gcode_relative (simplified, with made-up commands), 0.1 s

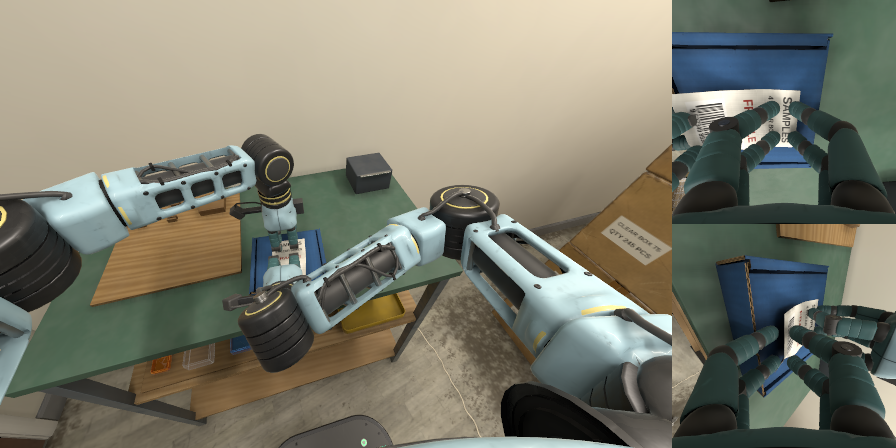R 414 4 87, 74 -6 -67, 67 -5 74, 10, tips 18 -13 130, 19 13 131, -19 11 130, -19 -12 131. L 510 -3 76, 3 0 -100, 100 -8 3, 8, tips 19 12 131, 19 -12 132, -19 -12 131, -19 12 131. Base. Head -15 47. Camera 130 -20 522, 66 -18 -73, -26 -97 0

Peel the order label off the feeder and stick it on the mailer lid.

T1 G91 G1 X-0.1 Y0.4 Z0.5 A0.1 B-0.2 C0.1 S13.2
T2 G91 G1 X-0.6 Y-0.2 Z0.0 A0.0 B0.0 C0.0 S6.7
